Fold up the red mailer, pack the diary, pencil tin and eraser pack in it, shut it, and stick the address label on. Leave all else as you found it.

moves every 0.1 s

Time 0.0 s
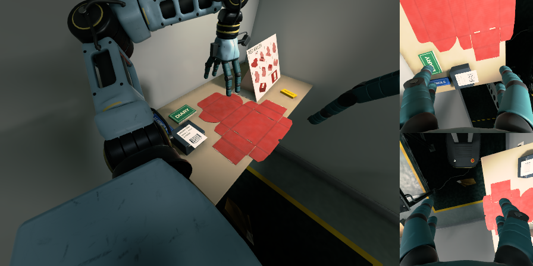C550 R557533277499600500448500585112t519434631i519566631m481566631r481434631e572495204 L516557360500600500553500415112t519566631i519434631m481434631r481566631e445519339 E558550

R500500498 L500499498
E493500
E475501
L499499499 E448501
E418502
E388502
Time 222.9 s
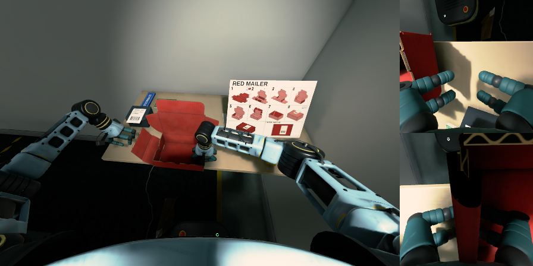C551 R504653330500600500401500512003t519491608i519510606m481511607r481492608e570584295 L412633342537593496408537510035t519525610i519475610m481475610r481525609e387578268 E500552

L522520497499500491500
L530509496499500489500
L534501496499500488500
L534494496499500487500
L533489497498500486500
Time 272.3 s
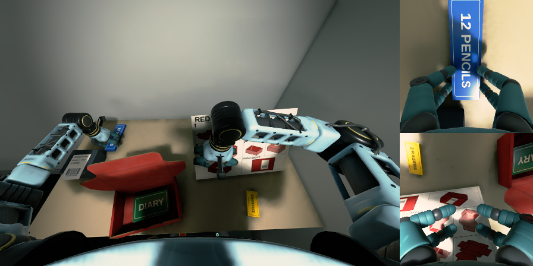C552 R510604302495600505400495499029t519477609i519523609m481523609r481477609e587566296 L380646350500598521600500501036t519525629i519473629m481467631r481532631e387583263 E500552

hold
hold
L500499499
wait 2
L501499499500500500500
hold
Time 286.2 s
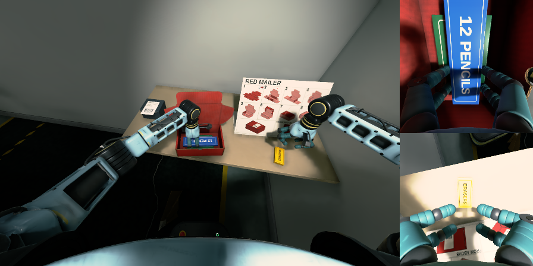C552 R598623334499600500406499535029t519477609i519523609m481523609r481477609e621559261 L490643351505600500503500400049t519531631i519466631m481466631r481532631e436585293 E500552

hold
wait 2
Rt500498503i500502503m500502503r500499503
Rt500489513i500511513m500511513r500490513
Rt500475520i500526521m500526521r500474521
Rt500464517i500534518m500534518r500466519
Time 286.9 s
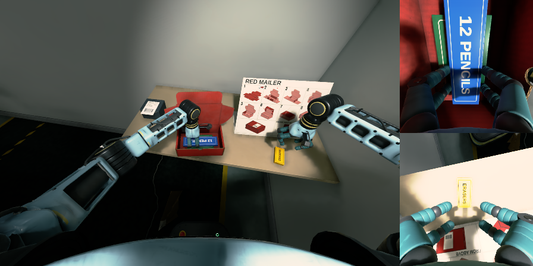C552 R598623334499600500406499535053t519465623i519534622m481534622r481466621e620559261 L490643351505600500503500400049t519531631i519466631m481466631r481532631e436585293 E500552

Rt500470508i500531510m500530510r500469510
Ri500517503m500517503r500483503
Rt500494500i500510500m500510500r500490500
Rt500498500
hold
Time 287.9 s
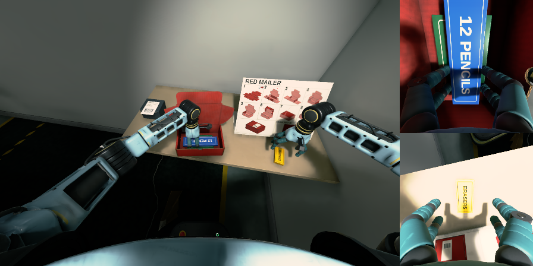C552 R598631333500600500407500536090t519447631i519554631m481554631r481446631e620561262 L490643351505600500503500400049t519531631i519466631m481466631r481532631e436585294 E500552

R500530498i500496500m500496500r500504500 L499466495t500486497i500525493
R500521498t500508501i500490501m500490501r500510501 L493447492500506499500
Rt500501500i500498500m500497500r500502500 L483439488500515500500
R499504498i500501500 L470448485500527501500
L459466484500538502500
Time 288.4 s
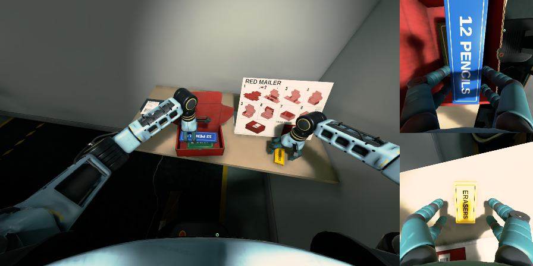C552 R599642333500600500407500536078t519452631i519547631m481547632r481453632e619563263 L487626348505600501491501400049t519531631i519466631m481466631r481532631e429582294 E500552

L451481484500545502500e456490494
L448489485500549502500e454489491
L447492484500550502500
L447494484500551502500
L446495483500551502500
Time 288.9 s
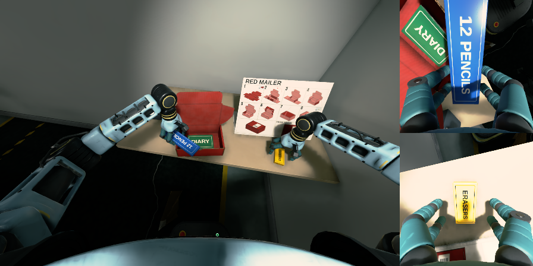C552 R599642333500600500407500536081t519451631i519548631m481548631r481452631e619563263 L468621342502600500433501426049t519531631i519466631m481466631r481532631e411579290 E500552

Rm500501500 L446495484500551501500
L449495485500548501500
L454495486500543501500
L462495488500535501500
L470496491500528501500
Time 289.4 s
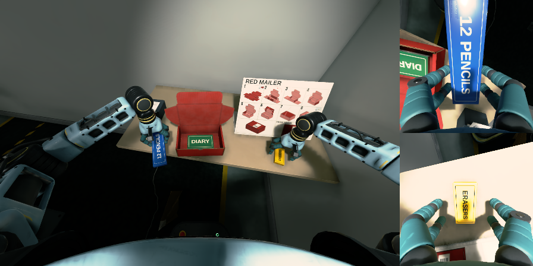C552 R599642333500600500407500536081t519451631i519548631m481548631r481452631e619563263 L449619336501600500402501480049t519531631i519466631m481466631r481532631e396574282 E500552

L480497494500519501500
L488498496500511501500
hold
hold
hold
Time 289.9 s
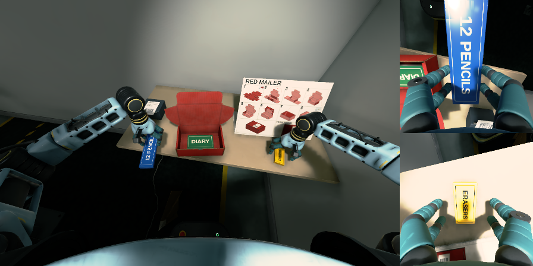C552 R599642333500600500407500536081t519451631i519548631m481548631r481452631e619563263 L444619335500600500400500497049t519531631i519466631m481466631r481532631e392572279 E500552

hold
hold
hold
L499500499
hold
L498500499
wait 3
R500505498t500505500i500496500m500496500r500504500
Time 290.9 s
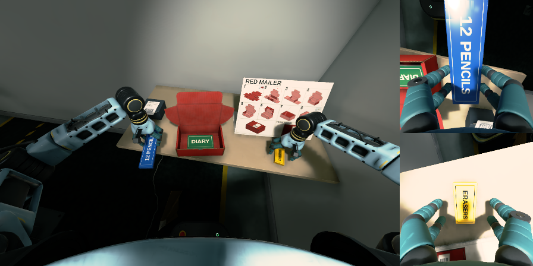C552 R599642333500600500407500536081t519451631i519548631m481548631r481452631e619563263 L443619335500600500400500497049t519531631i519466631m481466631r481532631e392572279 E500552

R499510498
R499514498t500505500i500496500m500496500r500504500
R499513499t500505500i500496500m500496500r500504500
R499510499t500505500i500496500m500496500r500505500
R500508499t500505500i500496500m500496500
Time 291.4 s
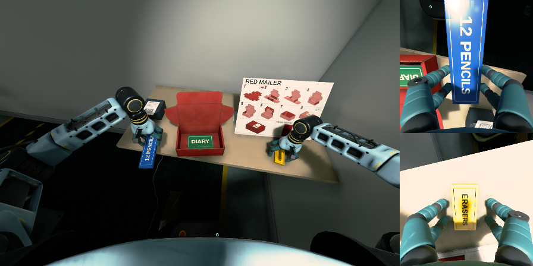C552 R599647333500600500407500536066t519460631i519542631m481543631r481458631e618565263 L443619335500600500400500497049t519531631i519466631m481466631r481532631e392572279 E500552

Rt500505500i500496500m500496500r500505500
Rt500505500i500496500m500496500r500505500
Rt500505500i500495500m500495500r500505500
Rt500505500r500505500
Rt500505500i500495500m500495500r500505500
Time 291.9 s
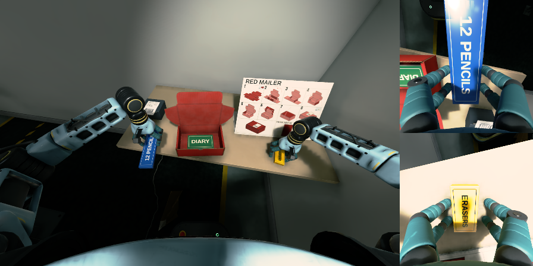C552 R599647333500600500407500536054t519468631i519538631m481537631r481465631e618566264 L443619335500600500400500497049t519531631i519466631m481466631r481532631e392572279 E500552

Rt500505500i500495500m500495500r500505500
Rt500505500i500495500m500495500r500505500
Rt500505500i500495500m500495500r500505500
Rt500505500i500495500m500495500r500505500
R499499499t500505500i500495500m500495500r500506500
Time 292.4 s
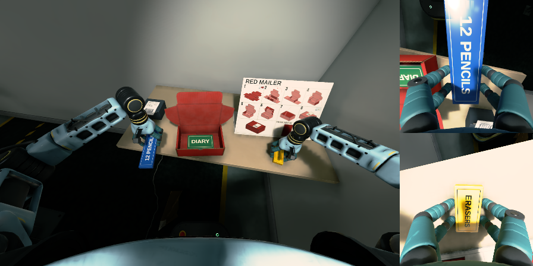C552 R599647333500600500407500536043t519474631i519533631m481532631r481472631e618565264 L443619335500600500400500497049t519531631i519466631m481466631r481532631e392572279 E500552

R499493499t500501500i500495500m500495500r500506500
R499486499t500503499i500496499m500496499r500504499
R500479499t500509497i500487497m500487497r500513496
R500477499t500515496i500479495m500478494r500521493
R500482499t500516495i500476494m500475493r500524492
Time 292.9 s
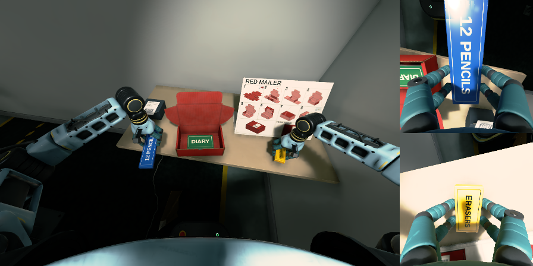C552 R599643333500600500407500536040t519476631i519532631m481530631r481474631e619564262 L443619335500600500400500497049t519531631i519466631m481466631r481532631e392572279 E500552

Ri500476493r500523492
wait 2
R499499499
hold
R499490499 L505501501500495500500
R499474499 L515503504499485500500
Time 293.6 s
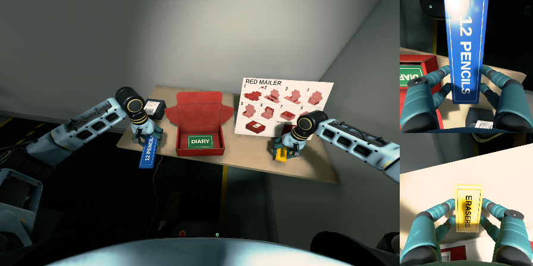C552 R599640333500600500407500536039t519476631i519531631m481530631r481475631e619563262 L443619335500600500400500497049t519531631i519466631m481466631r481532631e392573279 E500552

R493459500500505500500 L526506509499474499500
R481451502500515500500 L536508513499464499500
R465457505500526500500 L542509515499458499500
R450471507500537500500 L545509515499455499500
R440485509500544501500 L546507514499454499500
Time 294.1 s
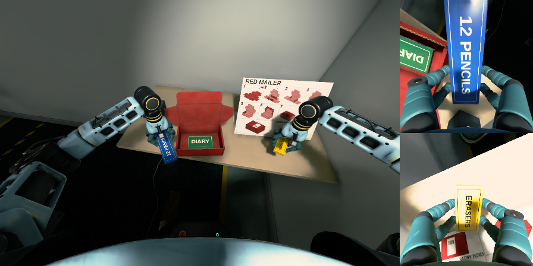C552 R592626334500600500414500551039t519476631i519531631m481530631r481475631e619560264 L455622339501600498409500458049t519531631i519466631m481466631r481532631e403577287 E500552

R435494509500548501500e480511533 L547504512500454499500e540507519
R437497509501547501500 L548501510500454499500
R444499507501542500500 L548499509500454499500
R454498506501535500500 L548499509500454498500
R464499504500527501500 L548499509500454498500
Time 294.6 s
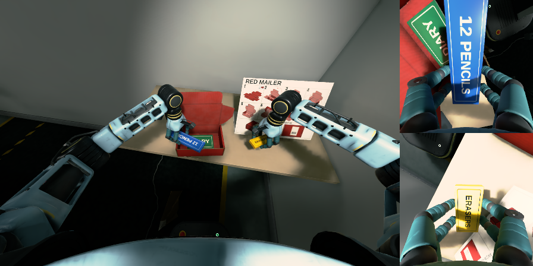C552 R567623338501600500463500593039t519476631i519531631m481530631r481475631e611565275 L476624345503600498458499409049t519531631i519466631m481466631r481532631e420580293 E500552

R475499502500519501500 L544509510501458498500
R485499501 L537524512501465499500
L526538512501475499500
L514545509
L505543505
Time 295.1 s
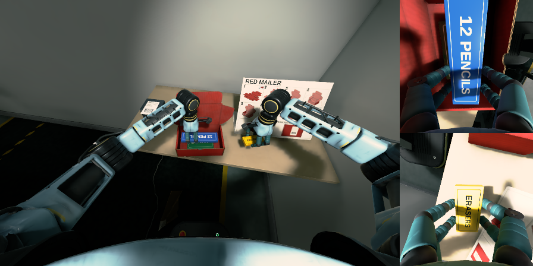C552 R561623338500600500479500598039t519476631i519531631m481530631r481475631e608566278 L490633350504600499501499400049t519531631i519466631m481466631r481532631e434583295 E500552

L500536501501498499500
L498526500
hold
hold
L499502498
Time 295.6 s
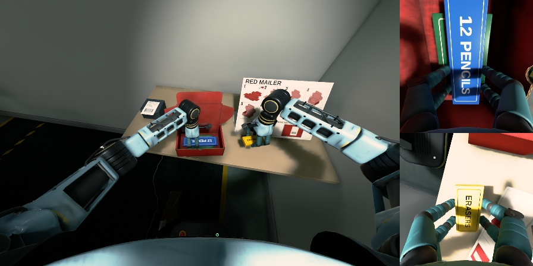C552 R561623338500600500479500598039t519476631i519531631m481530631r481475631e608567279 L490643350505600500503500400049t519532631i519466631m481466631r481532631e436586293 E500552

hold
hold
L499499499500500500500
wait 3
L499500499t500488498i500521495m500516497r500485497
Lt500495499i500509498m500507499r500494499
Lt500501500i500499500m500499500r500501500
Lt500503500i500497500m500497500r500503500
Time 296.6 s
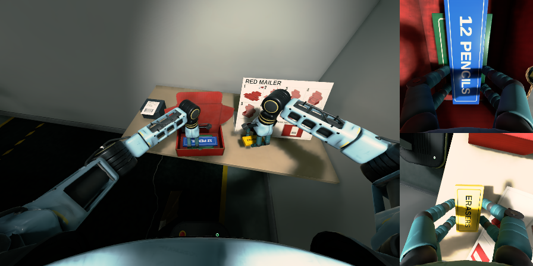C552 R561623339500600500479500598039t519476631i519531631m481530631r481475631e608567279 L490643351504600500503500400052t519533631i519465631m481465631r481533631e436586293 E500552

Lt500504500i500496500m500495500r500504500
Lt500506500i500495500m500494500r500506500
Li500497500m500494500r500506500
Lm500495500r500504500
Lm500496500r500501500
Lm500497501
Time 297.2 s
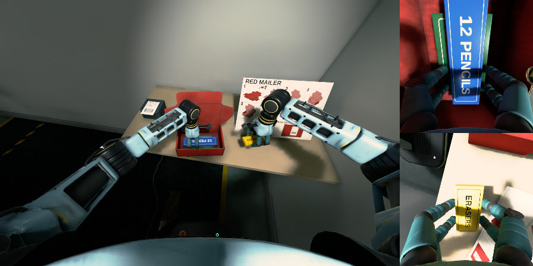C552 R561623339500600500479500598039t519476631i519531631m481530631r481475631e608567279 L490643350505600500503500400063t519539631i519461631m481458631r481540631e436586293 E500552

L499498499
L499481497m500499501
L498459494500501499500
L491444490500509500500m500503500
L480442486500519500500m500504499
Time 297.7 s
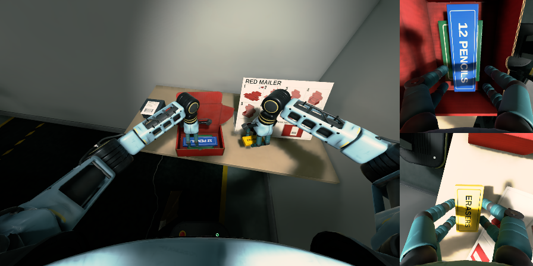C552 R561623338500600500479500598039t519476631i519531631m481530631r481475631e608567278 L489631349505600500499501400063t519540631i519461631m481458631r481540631e433584294 E500552

L467455484500531501500
R497499499 L457472484500540501500m500502500
R481499502501503500500 L450485484500547502500
R461499506501505500500 L448492484500550502500
R443499509500507500500 L446494484500551502500
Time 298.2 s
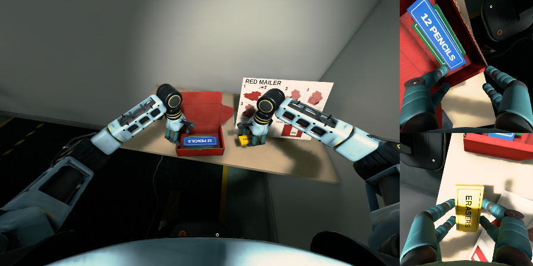C552 R554623340500600500482500598039t519476631i519531631m481530631r481475631e606567281 L472622343503600500446502416063t519540631i519461631m481461631r481540631e417581292 E500552

R433499510500508500500 L446495484500551502500
R430499510500509500500 L446495484500551502500e455485482
R429499510501509500500 L447495483500551502500
R430499510501508500500 L451495484500547502500
R429499510501506500500 L458496486500541501500
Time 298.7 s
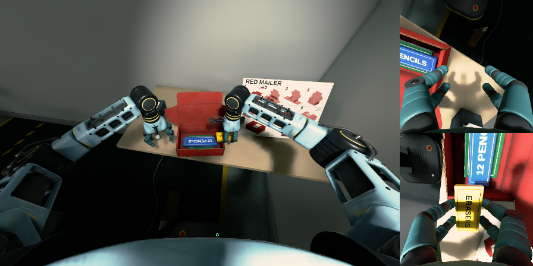C552 R528624344500600499494501600039t519476631i519531631m481530631r481475631e588571293 L452620337501600500405501468063t519540631i519461631m481461631r481540631e400576284 E500552

R430499509501504500500e440498524 L466497489500533501500
R430500509 L474497491500525501500
R436508510 L483498494500516501500
R444518512
R461530511 L497499498500504500500
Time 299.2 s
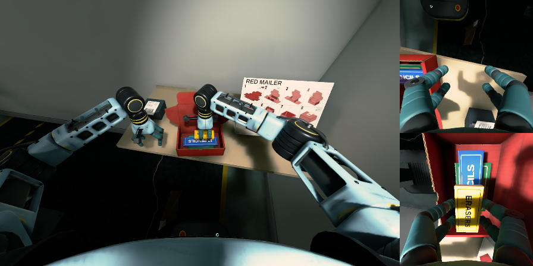C552 R502627349501600499497501600039t519476631i519531631m481530631r481475631e564571301 L444619335500600500400500496063t519540631i519461631m481461631r481540631e393573279 E500552

R478538509
R492538505
R499533502t500514496m500475492
R501522500
hold
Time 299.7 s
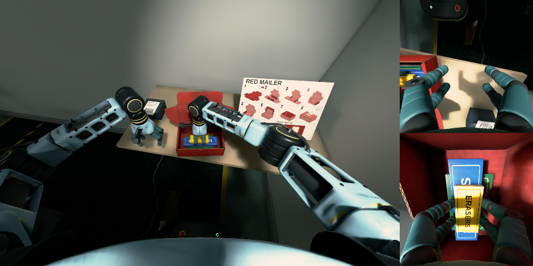C552 R498640351501600500497500600039t519476631i519531631m481530631r481475631e554575299 L444619335500600500400500497063t519540631i519461631m481461631r481540631e392573278 E500552

hold
hold
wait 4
L502499500
hold
hold
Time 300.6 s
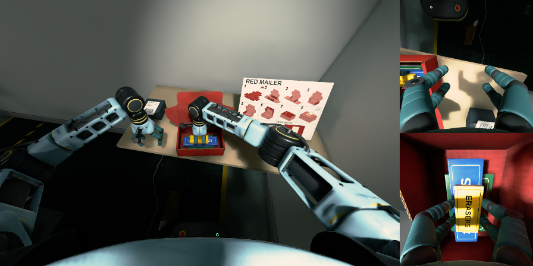C552 R498640351500600500496500600039t519476631i519531631m481530631r481475631e554575299 L444619335500600500400500497063t519540631i519461631m481461631r481540631e393573279 E500552

hold
R501499499
hold
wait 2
Rt500513497i500477494m500476493r500521493 L500500497501501500500t500498500i500501500m500501500r500498500
Rt500506499i500489498m500488498r500510498 L495503491505509499500t500495500i500505500m500505500r500495500
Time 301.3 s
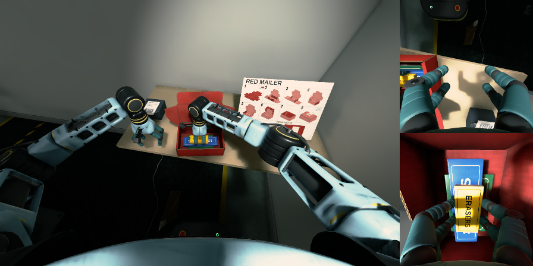C552 R498640351500600500496500600039t519476631i519531631m481530631r481475631e554575299 L444619335500600500400500497063t519539631i519461631m481461631r481539631e392573278 E500552

Rt500499500i500501500m500501500r500499500 L489508484510518498500t500495500r500495500
Rt500498500i500503500m500502500r500498500 L482513476515529497500t500495500i500505500m500505500r500495500
R501496497t500496500i500504500m500504500r500496500 L477516471518536495500t500495500i500505500m500505500r500495500
R501475494500499500500t500491500i500506500m500506500r500492500 L475518470520541493500t500498500i500503500m500503500r500497500
R501453489500496500500r500493500 L475519472520543491500t500493499i500511498m500511498r500490499
